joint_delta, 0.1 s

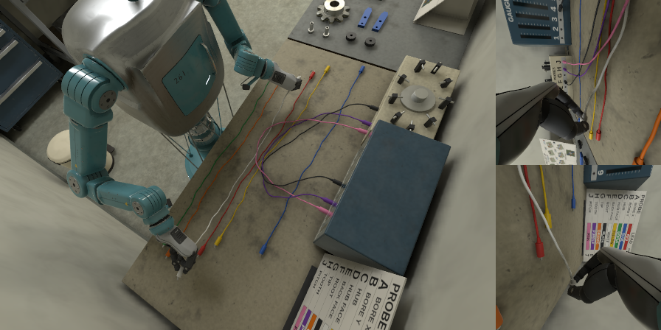R joints -10 42 14 126 5 -70 -12, 415 -510 83, 14 -73 -68, 98 19 0, 2, tips 14 34 124, 16 58 126, 6 45 64. L joints 11 13 -39 131 -42 -103 -4, 399 227 70, 12 72 -69, -99 17 0, 3, tips 14 -34 124, 16 -59 125, 7 -45 63. Torso joints 333. Base. Camera 660 -356 821, -30 26 -92, 85 51 -13

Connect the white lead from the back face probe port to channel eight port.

R556544442525552470458498t501508498i501493498m500500500 L526515548518591532398498t500494499i501506498m500500499 B500500500
